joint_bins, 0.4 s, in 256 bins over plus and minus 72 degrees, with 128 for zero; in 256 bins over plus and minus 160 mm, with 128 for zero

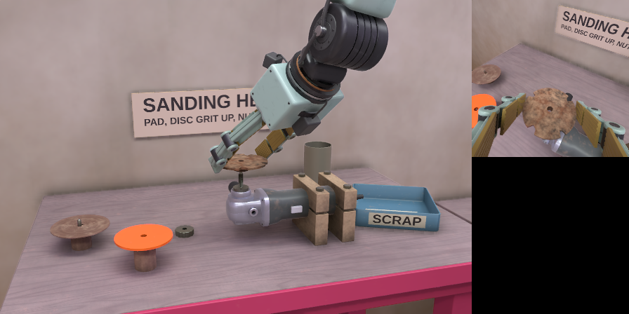R joints 26 36 128 -127 37 -17, 657 -487 184, 29 -67 -68, -92 -40 0, 104. Torso joints 151. Camera 891 392 437, -23 -93 -27, -97 25 -1

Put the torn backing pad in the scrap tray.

132 122 131 139 121 122 144 128
